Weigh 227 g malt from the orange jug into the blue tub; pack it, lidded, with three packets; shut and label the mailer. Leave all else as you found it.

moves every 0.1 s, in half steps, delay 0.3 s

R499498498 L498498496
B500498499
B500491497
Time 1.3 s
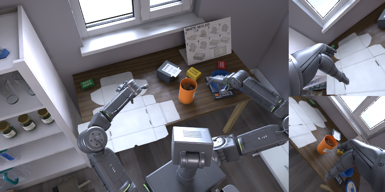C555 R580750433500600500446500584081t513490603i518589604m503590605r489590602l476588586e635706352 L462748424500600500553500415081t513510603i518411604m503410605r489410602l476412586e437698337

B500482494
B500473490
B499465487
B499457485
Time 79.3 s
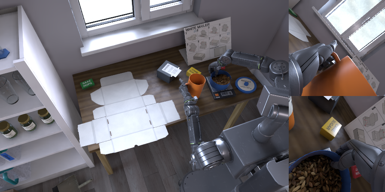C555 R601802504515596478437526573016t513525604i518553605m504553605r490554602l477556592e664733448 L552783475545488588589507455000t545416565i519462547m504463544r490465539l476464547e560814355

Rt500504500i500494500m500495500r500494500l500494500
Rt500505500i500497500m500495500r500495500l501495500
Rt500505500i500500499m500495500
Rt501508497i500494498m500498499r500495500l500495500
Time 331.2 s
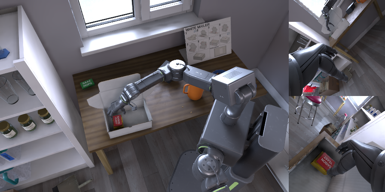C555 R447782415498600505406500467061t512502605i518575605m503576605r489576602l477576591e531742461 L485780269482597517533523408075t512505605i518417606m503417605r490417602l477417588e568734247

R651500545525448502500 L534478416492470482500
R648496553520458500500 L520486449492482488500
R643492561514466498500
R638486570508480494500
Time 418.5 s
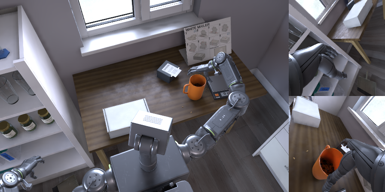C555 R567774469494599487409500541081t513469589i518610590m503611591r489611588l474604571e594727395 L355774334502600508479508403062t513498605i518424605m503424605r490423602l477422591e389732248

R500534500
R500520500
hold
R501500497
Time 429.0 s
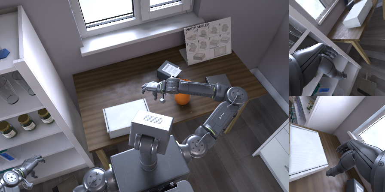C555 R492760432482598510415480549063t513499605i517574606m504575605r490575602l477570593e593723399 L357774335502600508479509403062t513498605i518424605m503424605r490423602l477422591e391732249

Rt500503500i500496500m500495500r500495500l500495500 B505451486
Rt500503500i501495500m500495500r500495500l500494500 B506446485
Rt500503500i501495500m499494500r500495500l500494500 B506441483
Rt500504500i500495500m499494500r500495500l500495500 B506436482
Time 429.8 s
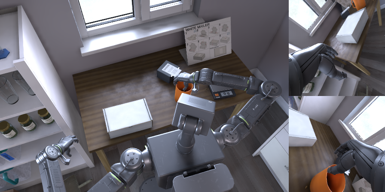C555 R538760449483598512420479556043t513507605i518563606m503562606r490563602l477562592e636723407 L396774363503600508471509405062t513498605i518424605m503424605r490423602l477422591e423732274

Rt500506500i500494500m500494500r500495500l500495500 B508428479
Rt500507500i500494500m500494500r500495500l500495500 B508429480
Rt500507500i500494500m500494500r500495500l500495500 B507430480
Rt500507500i500494500m500494500r500495500l500495500 B506433481
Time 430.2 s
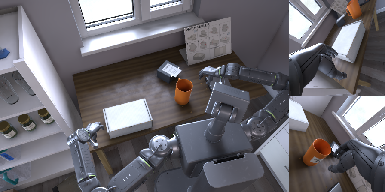C555 R574760459484598513423479560031t513512605i518556606m503555606r490557602l477556592e669723412 L427774382503600508466509406062t513498605i518424605m503424605r490423602l477422591e449732291

Rt500507500i500493500m500494500r500495500l500495500 B506437482
Rt499507499i500493499m500494499r500495500l500495500 B506441484
Rt499507499i500495499r500495500l500496500 B506446485
Rt500506500r500495500 B506452486
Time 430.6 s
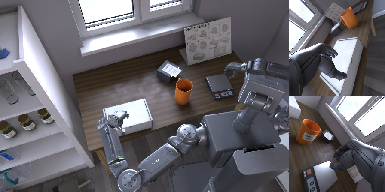C555 R611760467484598513427479565016t513519605i518548606m503547606r490551602l477550592e703723414 L459774399504600508460508409062t513498605i518424605m503424605r490423602l477422591e475732307

Rt500505500 B505458488
Rt500505500 B504465490
Rt500506500 B503472492
Rt500505500 B502479494
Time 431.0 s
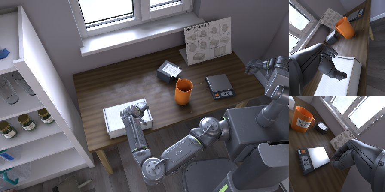C555 R640760472485598514430479568002t512527604i518542605m503542605r490545602l476544592e729723415 L485773410504600507456508411062t513498605i518424605m503424605r490423602l477422591e496732318

Rt500505500 B501487497
Rt501506498i499496499m500499500
Rt502515494i499491497m500496498
Rt502516493i499490496
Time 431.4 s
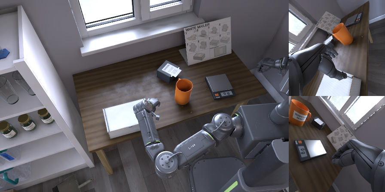C555 R655760474485598515432479570000t512533605i518542605m503542605r490543602l477544592e743723414 L499773416504600507454508412062t513498605i518424605m503424605r490423602l477422591e508732324

Rt501506498i500495498m500499499
Rt501502499i499498499m501500500
Ri499498499
hold
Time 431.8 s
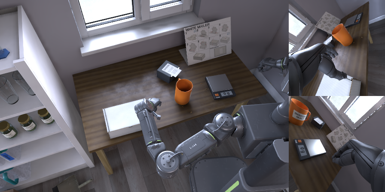C555 R656760474485598515432479570000t512537604i518542605m503540605r490543602l477544592e744723414 L500774416504600507454509412062t513498605i518424605m503424605r490423602l477422591e509732324

hold
L504488527504500509500t500498500i500503500m500503500r500503500l500506501
L508478560509500520500t500492500i500509500m500508500r500509500l500511501
L513464600515502533500t500488500i500512500m500512500r500512500l500514501
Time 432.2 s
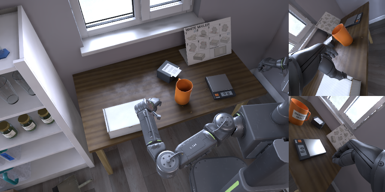C555 R656760474485598515432479570000t512535604i518543605m504541605r490543602l477544592e744723415 L500774417504600507454509412062t513498605i518424605m503424605r490423602l477422591e509732324

L520458623518502538500t500489500i500512500m500512500r500512500l500506500
L528452637521504541500t500490500i500505500m500505500r500505500l500504500
L540452643523506540500t500497500i500505500m500505500r500505500l500503500
Rt500503499 L549452643526508537500t500497500
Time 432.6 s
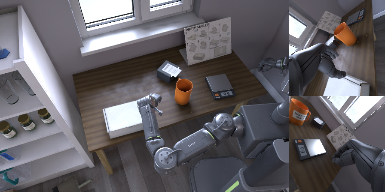C555 R656760474485598515432479570000t512535604i518543605m504541605r490543602l477544592e744723415 L501771425495599511453507412048t513492605i518432605m503431605r490431602l477433592e506730329

L556452639527510534500i500501500m500501500
L563454636525512530500t500492498i500504499m500502499
L570454633526514528500t500499500i500501500m500501500
L580456628528516522500t500495499i500504499m500503499
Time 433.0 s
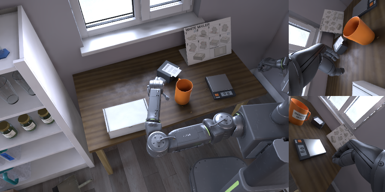C555 R656760474485598515432479570000t512535604i518543605m504541605r490543602l477544592e744723414 L505763450473593523448506415032t513484605i518439605m503439606r490439602l477438592e499728347

L588456622531518519500t500502500i500499500m500501500
Re500502500 L597456614533520513500t500501500e512504611
L603454607535522508500i500498501m500499501
L609450597540524501500
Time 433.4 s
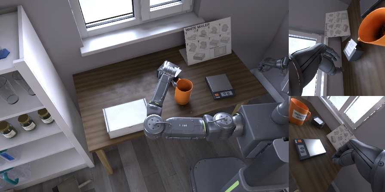C555 R656760474485598515432479570000t512535604i518543605m504541605r490543602l477544592e744723414 L516755474461584538441509420026t513480604i518442605m503440605r490440602l477438592e496730369

L613448586545524492500
L612450571549524482500
L608450556552522474500
L593456538551516467500
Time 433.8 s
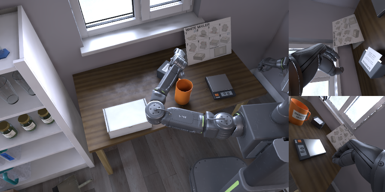C555 R656760474485598515432479570000t512535604i518543605m504541605r490543602l477544592e744724414 L533747494462572558431520431028t513481604i518440605m503440606r490440602l477438592e499730387

L577462524548510465500
L558470511544504462500
L544478504539500460500
L528486498533496462500
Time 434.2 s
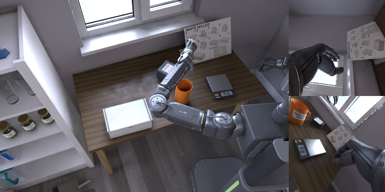C555 R656760474485598515432479570000t512535604i518543605m504541605r490543602l477544592e744724414 L552738505479556580428546449028t513481604i518441606m503440606r490440602l477438592e502735397

L516492497525492469500
L505496497517492479500
hold
hold
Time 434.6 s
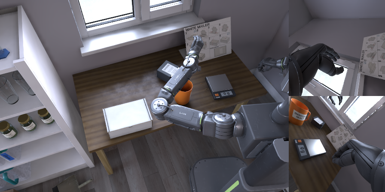C555 R656760474485598515432479570000t512535604i518543605m504541605r490543602l477544592e744724414 L561734508491539592440572463028t513481604i518441606m503440606r490440602l477438592e506749401

hold
hold
L506506499511490482500
L509514500522478461500e573614515
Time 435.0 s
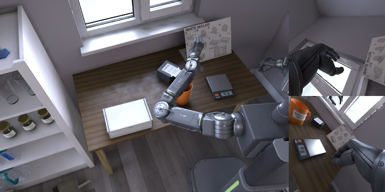C555 R656760474485598515432479570000t512535604i518543605m504541605r490543602l477544592e744724414 L562733508491533594449579467028t513481604i518441606m503440606r490440602l477438592e509757401

L504534505526464451500e612652512
L494552505523454450500e635652506
L484578503516446453500e650640494
L475602498510442456500e653620484
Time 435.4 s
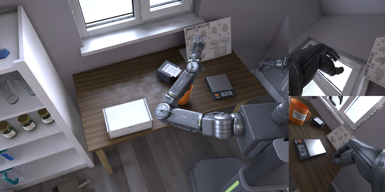C555 R656760474485598515432479570000t512535604i518543605m504541605r490543602l477544592e744724414 L563734508489529595457585469028t513481604i518441606m503440606r490440602l477438592e514765402

L468624488504438461500e642596474
L464640479497436466500e626574468
L466648469492436473500e606554468
L470652463489440476500e577534475
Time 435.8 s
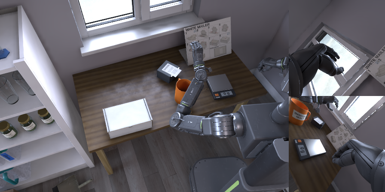C555 R656760474485598515432479570000t512535604i518543605m504541605r490543602l477544592e744724414 L560745509470525592492596472028t513481604i518441606m503440606r490440602l477438592e537789402

L477650455486444480500e553522482
L482642451485448483500
L488618455487456486500e555516485
L492590464489466490500e550512490
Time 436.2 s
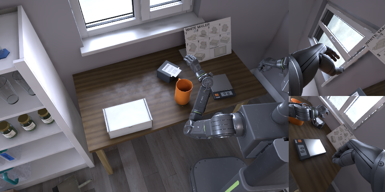C555 R656760474485598515432479570000t512535604i518543605m504541605r490543602l477544592e744724414 L553770504445535576520594471028t513481604i518441606m503440606r490440602l477438592e555800397

L496554478e533506496
hold
hold
hold
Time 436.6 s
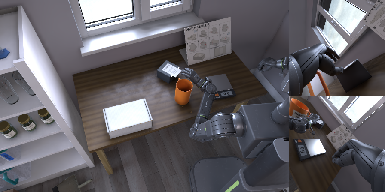C555 R656760474485598515432479570000t512535604i518543605m504541605r490543602l477544592e744724414 L550792497431545556535589472028t513481604i518441606m503440606r490440602l477438592e563802394

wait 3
L497498497
hold
hold
L497500499
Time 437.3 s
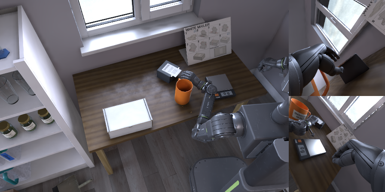C555 R656760474485598515432479570000t512535604i518543605m504541605r490543602l477544592e744724414 L550795495429547553537588472028t513481604i518441606m503440606r490440602l477438592e565803393

hold
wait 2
L489500505
L479500512
L471502518
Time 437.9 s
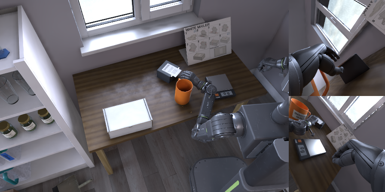C555 R656760474485598515432479570000t512535604i518543605m504541605r490543602l477544592e744724414 L550795495429547553537588472028t513481604i518441606m503440606r490440602l477438592e565803393

L469502519
L470502521
L469502519
L469500519
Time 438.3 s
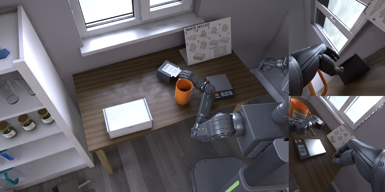C555 R656760474485598515432479570000t512535604i518543605m504541605r490543602l477544592e744724414 L547795497429547553537588472028t513481604i518441606m503440606r490440602l477438592e564802394

L473500517500498500500
L481500511
hold
hold
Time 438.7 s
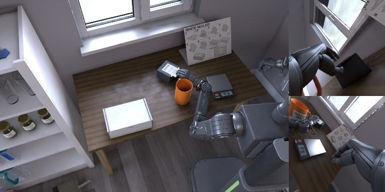C555 R656760474485598515432479570000t512535604i518543605m504541605r490543602l477544592e744724414 L542796501429547553537588472028t513481604i518441606m503440606r490440602l477438592e562801397

hold
Lt500498501i500504500m500504500r500503500l500502500
Lt500496501i500506500m500506500r500505500l500504500
Lt500496500i500506499m500506499r500505500l500505500
Lt500494500i500506500m500506500r500505500l500505500
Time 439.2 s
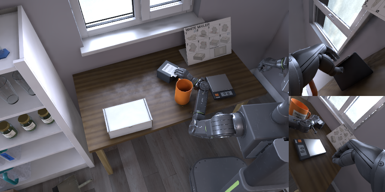C555 R656760474485598515432479570000t512535604i518543605m504541605r490543602l477544592e744724414 L540796503429547552538588472028t513481604i518441606m503440606r490440602l477438592e561800399

Lt500495500i500505500m500506500r500505500l500505500
Lt500495500i500504500m500505500r500505500l500505500
Lt500495500i500506500m500506500r500505500l500506500
Lt500495500i500505500m500506500r500505500l500506500
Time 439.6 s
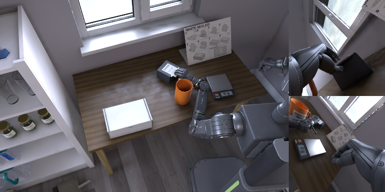C555 R656760474485598515432479570000t512535604i518543605m504541605r490543602l477544592e744724414 L540796503429547552538588472018t513477605i518447605m503446605r490445602l477443592e561800399

Lt500495500i500506500m500506500r500505500l500506500
Lt500494500i500505500m500502500r500505500l500506500
Lt500494500i500503500r500505500
Lt500493497i500504498m500504498r500507500l501506500
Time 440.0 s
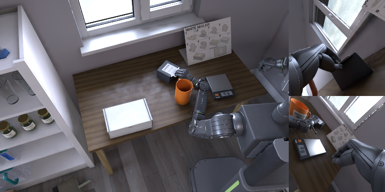C555 R656760474485598515432479570000t512535604i518543605m504541605r490543602l477544592e744724414 L540796503429547552538588472004t513470605i518453606m503454606r490452602l477450592e561800399

Lt501485493i499509496m500507496
Lt502478489i499513494m501509495r501504498
Lt503477489m501508496r501505498
Lt503479490r501505497
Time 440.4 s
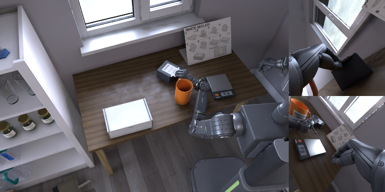C555 R657760474485598515432479570000t512535604i518543605m504541605r490543602l477544592e744724414 L540796502429547552538588472001t513469606i518455606m503455606r489457603l476457592e561800399

Lt502480491
hold
hold
hold
L499500498i495512494
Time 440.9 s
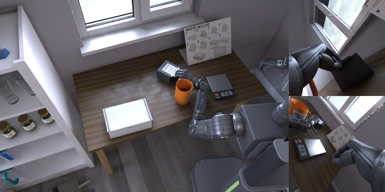C555 R656760474485598515432479570000t512535604i518543605m504541605r490543602l477544592e744724414 L540795503428546552537589472000t513467604i521458605m503456606r489458602l477460592e561800399

L503488497
L508472494502502499500
L516450486503502503500
L527428478509500509500
L537402470514500516500
L544386466516500521500r500500501
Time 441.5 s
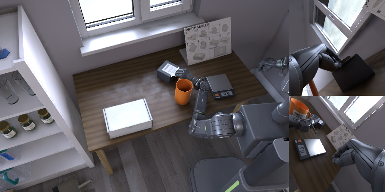C555 R656760474485598515432479570000t512535604i518543605m504541605r490543602l477544592e744724414 L540794503429547552537589472000t513466604i520458605m503457605r489459602l477460592e561800399

L540394468516500521500
L531414472515500517500
L518448483510500513500r500501499
L507474490
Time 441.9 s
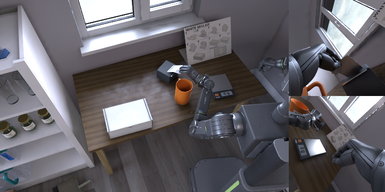C555 R656760474485598515432479570000t512535604i518543605m504541605r490543602l477544592e744724414 L546779499426538555530593477000t513465604i520458605m503457605r490463601l477460592e562800398

hold
hold
hold
R475504507499488498500 L515488489500518500500
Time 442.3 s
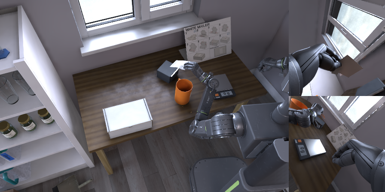C555 R656760474485598515432479570000t512535604i518543605m504541605r490543602l477544592e744724414 L550767495423528558522596483000t513465604i520458605m503457605r490463601l477460592e562800398

R449510517499476498500 L529474478501536497500
R417518530497460497500 L543464469501552497500
R400522536496454495500 L548460465501560497500e439504449
R405520533498456496500 L551458463502564499500e429496451
